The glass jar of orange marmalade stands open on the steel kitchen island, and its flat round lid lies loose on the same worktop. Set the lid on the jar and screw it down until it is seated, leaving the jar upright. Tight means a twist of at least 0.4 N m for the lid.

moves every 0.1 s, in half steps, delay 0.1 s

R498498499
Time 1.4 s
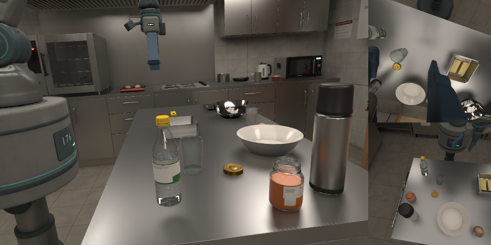C514 R473505461500600500490500599090e398384445

R509502495496504498500
R525512487491510496500
R543524477486518492500
R555536469481526488495
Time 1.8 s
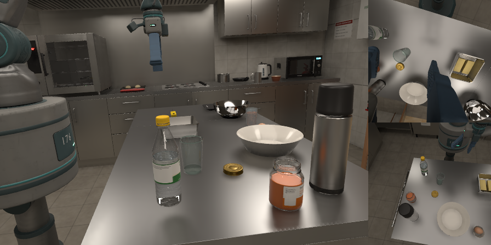C514 R478508458502600494497506600090e403386446

R561544463477532482500
R564548462476534479500
R567548461477536477500
R571546461480536476496
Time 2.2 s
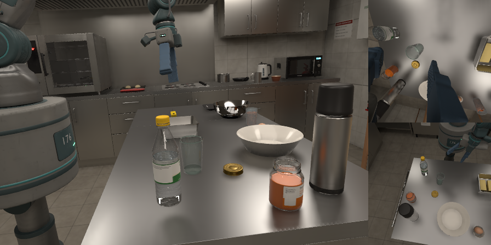C514 R492518451511597477522520595085e415392450

R578546460482536477500
R584546456483536478500
R591546454483536478500
R596544454485536478496
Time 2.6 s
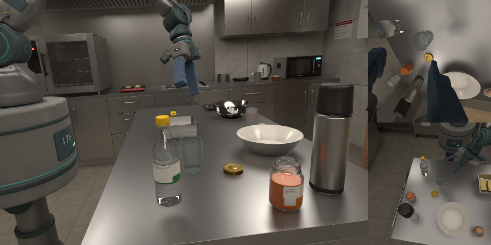C514 R510528443517591462549526583081e431404452

R596544454488538477500
R596546454491538476500
R591550456493540475500
R584556456495542476500
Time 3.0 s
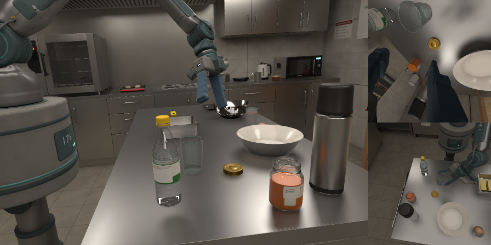C514 R530538434517585451574522564077e447421453

R570566458498544473500
R552576461502544470500
R522584468506544470500
R498588475508542471500
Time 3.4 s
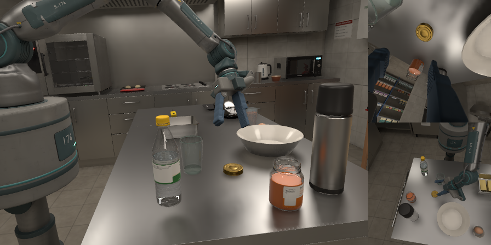C514 R542554426516583447593506537077e458440451

R482580481507532475500
R478564486506522481500
R484536491503512488500
R491514496
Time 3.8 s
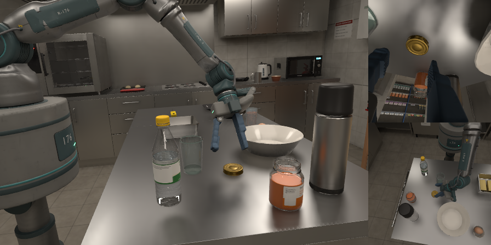C514 R538568423518583447598491519077e460446450

R497500501501500498500
hold
hold
R499510493
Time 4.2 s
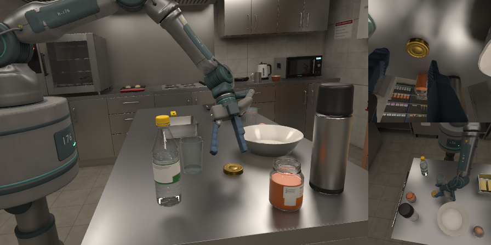C514 R538569423518583447598490519077e460446450

R498530484
R499544478
R501544478
R503536484
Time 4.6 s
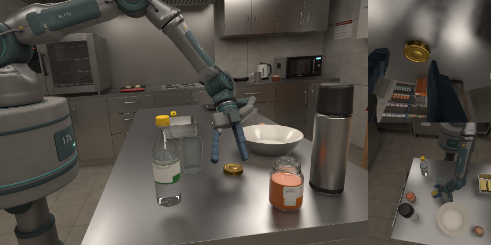C514 R539577419518583447598491519077e463452448

R500526489501500498489
R499514493
R495504496
hold
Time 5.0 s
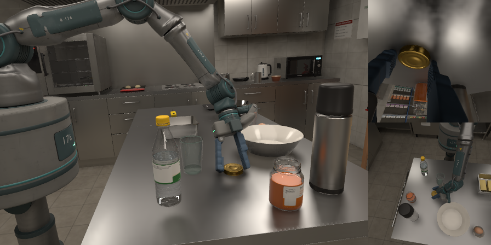C514 R539580418519583448598490519066e464455447

R494502498500500500460
R494502498500500500490
R501502498498500499460
R501502498498500499490
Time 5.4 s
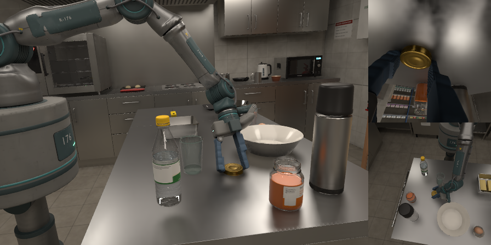C514 R539580418517583447598491518060e464456447

R499502497501498498490
R499502497501498498490
hold
hold
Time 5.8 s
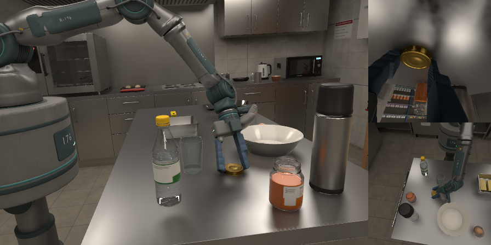C514 R539580418518583447598491519059e464456447

R498502499
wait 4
R502482494504494500500
R507460488508486501500
R512436477513474506500
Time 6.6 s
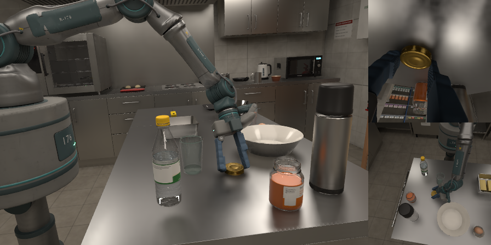C514 R540577417520584450597491523059e463451445

R517426466518462508500
R522424459518452508500
R523428457514448508500
R522432459508446508500
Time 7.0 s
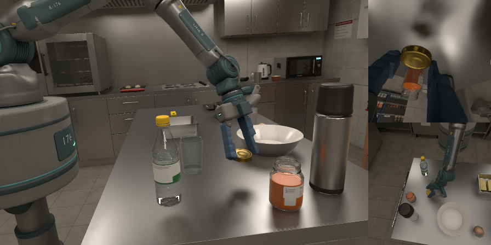C514 R545561408529591469583493556059e458437434

R522434459502444505500
R520440459498444506500
R519446460496446505500
R519454460497448503500
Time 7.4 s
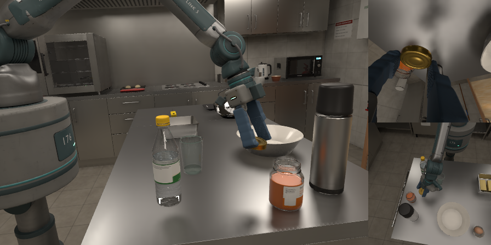C514 R549551400534592480559496580059e453431425

R520460459497448503500
R518470458497450501500
R517478460500454500500
R516488459503458499500
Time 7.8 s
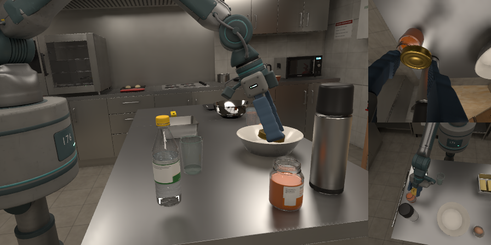C514 R554544390538592493524497597059e452431416

R516496463505460498500
R513504471506468496500
R508508482504476495500
R501504492
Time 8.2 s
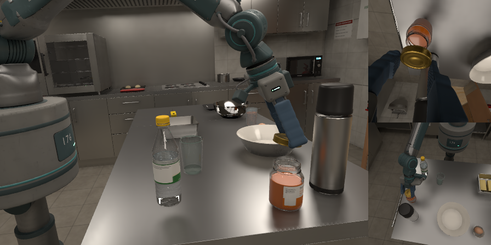C514 R557545384540592504505494600059e453437408

R498500499
R497496501500498500500
hold
hold
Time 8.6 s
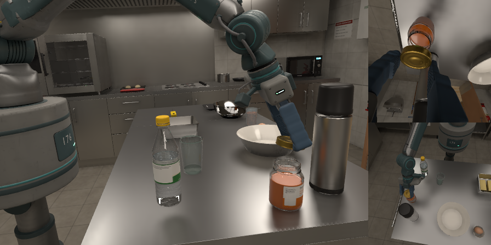C514 R557546384540591505502493600059e453437408

hold
hold
R496496505
R494494504
R494494504
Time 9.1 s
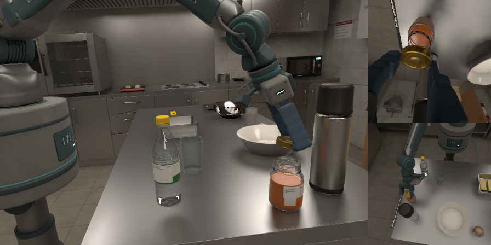C514 R556546384540591505502493600059e453437408

hold
hold
R496514500
R494532498
R494536498498500499500
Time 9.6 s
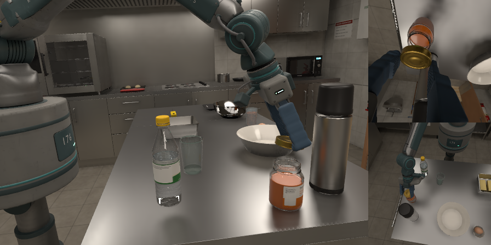C514 R556549384540591505502493600059e454439407

R494528498
R496518500
R496514500
R495506502
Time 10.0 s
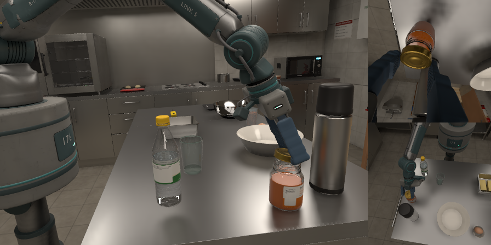C514 R556554383540591505502494600059e455441407

R493502501
R491498501
R491498501501500498500
R490498502501500494500
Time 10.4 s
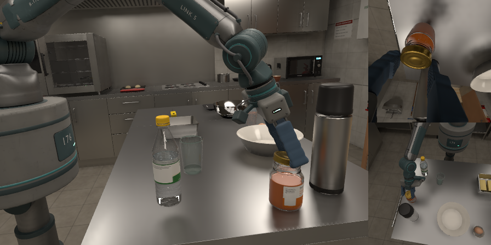C514 R555555383541591505502494600059e454441407

R490498502502500490500
R493498501503502484500
R496498500502502481500
R497500503501500483500
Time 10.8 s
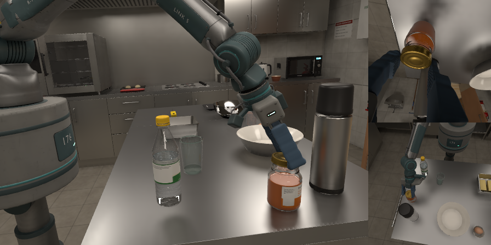C514 R554555383549587506502492600059e453438405

R497502501501500487500
R497502501501500492500
R497502501
R497500501
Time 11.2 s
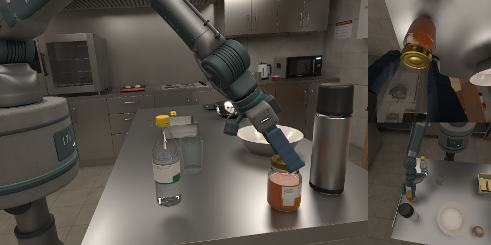C514 R554556383555583507502491600059e452438405

hold
hold
R495498502
R492498503
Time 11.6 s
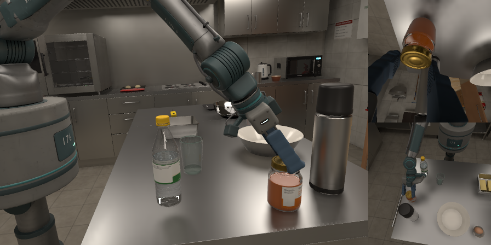C514 R554557383555583507502491600059e452438405

R485500504
R479500504
R472500503
R470500504
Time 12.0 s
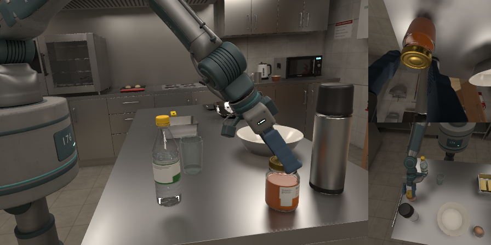C514 R552557383556583506502491600059e451436404

R472500505
R473500506
R479500504
R485500504
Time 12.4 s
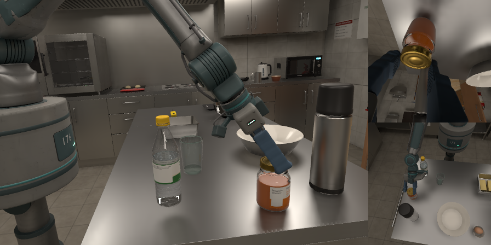C514 R547557384556583507501491600059e450433404

hold
R494500504
hold
hold
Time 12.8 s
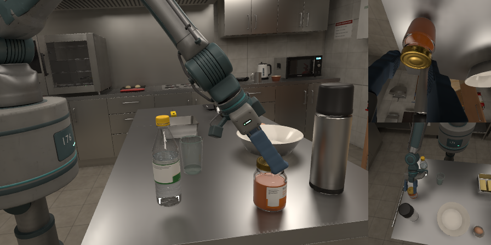C514 R546557384556583507501491600059e449433404

R497500503500500500513
hold
hold
R497498503
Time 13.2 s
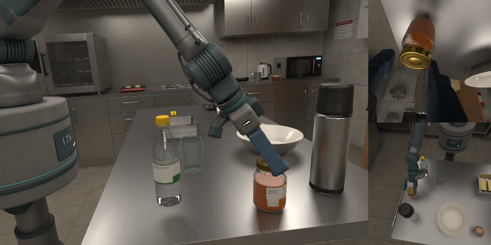C514 R546557384555583507501491600072e449433404

R497496503
R495488507497498501500
R493478510495494502500
R492478509489486504500
R491484507484478506495
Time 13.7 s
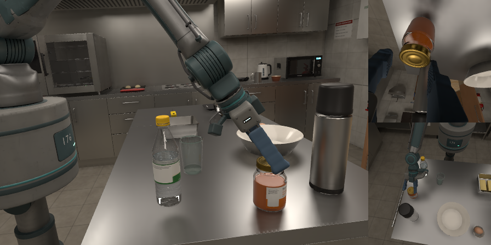C514 R545555385554584506499493600072e449431405

R489490504481472509500
R486492503480468511491
R485494500479464513500
R483494499477460514496
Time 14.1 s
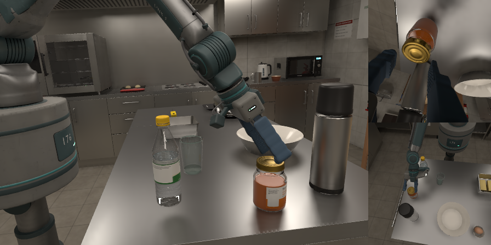C514 R543553385547588505478506597063e448430407

R482494497476454516500
R480494496473446517495
R480494491472438519500
R481494489473432523495
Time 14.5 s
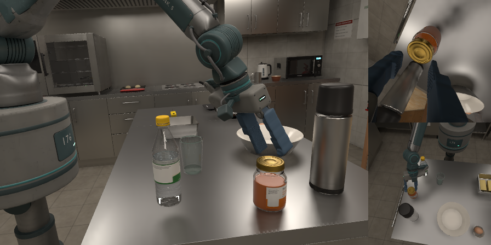C514 R540552384535593503444518581054e449430407

R480494485476428525500
R484494482478424525496
R487492479480422526500
R491492481484420528495
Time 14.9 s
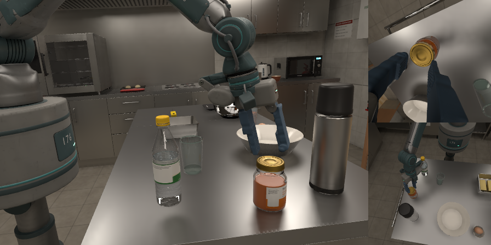C514 R537552380517599501408515536045e452435407

R495494481488420528500
R498496480493422527500
R501500483496432524500
R500502489498444519500
